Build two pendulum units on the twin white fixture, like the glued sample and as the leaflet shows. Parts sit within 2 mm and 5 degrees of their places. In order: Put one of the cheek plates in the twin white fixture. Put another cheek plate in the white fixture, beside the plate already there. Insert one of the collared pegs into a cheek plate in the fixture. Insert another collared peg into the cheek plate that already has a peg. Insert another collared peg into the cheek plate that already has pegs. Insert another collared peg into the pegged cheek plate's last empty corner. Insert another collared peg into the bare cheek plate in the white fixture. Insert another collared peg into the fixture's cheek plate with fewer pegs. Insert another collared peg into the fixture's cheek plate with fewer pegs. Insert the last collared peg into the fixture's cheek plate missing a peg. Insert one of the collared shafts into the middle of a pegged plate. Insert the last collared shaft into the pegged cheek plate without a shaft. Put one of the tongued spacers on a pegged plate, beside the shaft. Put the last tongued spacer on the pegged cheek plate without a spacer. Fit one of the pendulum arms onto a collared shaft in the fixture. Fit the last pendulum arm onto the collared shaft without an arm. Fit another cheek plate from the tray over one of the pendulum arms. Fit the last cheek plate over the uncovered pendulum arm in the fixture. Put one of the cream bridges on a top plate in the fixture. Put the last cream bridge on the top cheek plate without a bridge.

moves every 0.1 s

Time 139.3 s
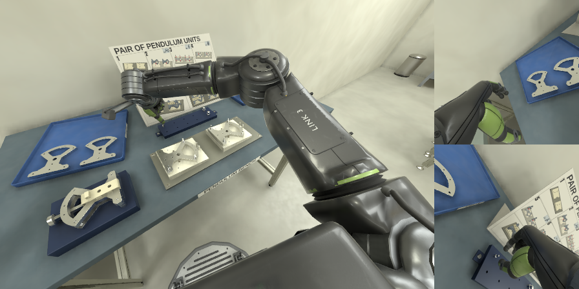C548 R445586363524595521442496581009t515530624i515564625m507543574r491540566l478539559e523530322 L355555281500600500557500418080t515501624i524405625m507406625r490460566l478461560e371546195

Rt500502500i500497500
Rt500504499i500495499m500500498r500500498l501500498
Rt500501500i500498500m499500500r499500500l501500500
Rt500503499i500497499m500500499r499500499l500500499
Rt501500500i500499500m500500501r500500501l500500501
Rt500499501i500501501m500500501l500500501
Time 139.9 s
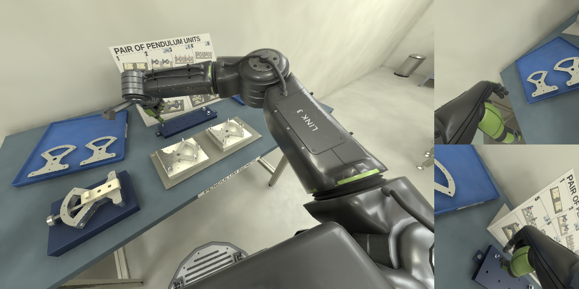C548 R445586363523595521442496581005t515532624i516561626m506543574r490540566l479539559e523530322 L355555281500600500557500418080t515501624i524405625m507406625r490460566l478461560e371546195

Ri500502501
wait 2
R501506500
R501513500
R501515499
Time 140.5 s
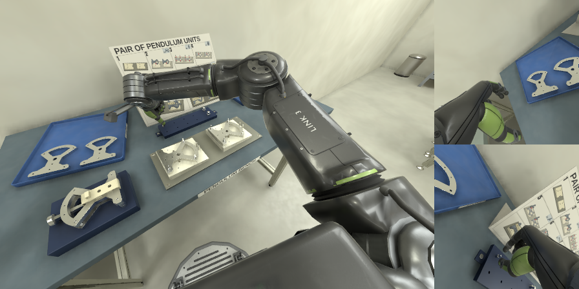C548 R444589363523595521442496581006t515532625i516561626m506543574r490540566l479539559e523532322 L355555281500600500557500418080t515501624i524405625m507406625r490460566l478461560e371546195

R501512499
R501507499
hold
hold
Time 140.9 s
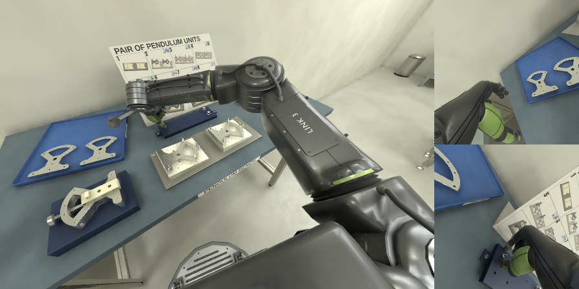C548 R444593363524595522442496581006t514532625i516561626m506543574r490540566l479539559e523533323 L355555281500600500557500418080t515501624i524405625m507406625r490460566l478461560e371546196

hold
Rt500506500i500494500
hold
Rt501507500i501493500
Rt501506499i501493499
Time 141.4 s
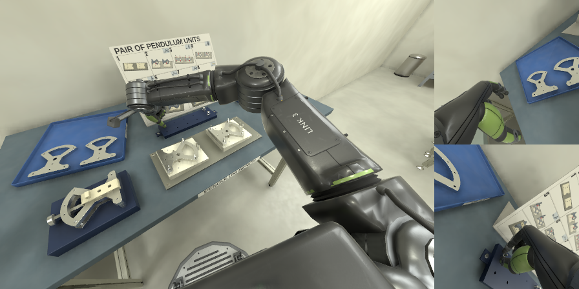C548 R444593363524595521442496581000t514536625i516556626m506543574r490540566l479539559e523534323 L355555281500600500557500418080t515501624i524405625m507406625r490460566l478461560e371546196

Rt502503499i501496499
Rt502505498i501494498m500500498r500500498l500500498
Rm500500497r500500497
Rm500500497r500500497l501500497
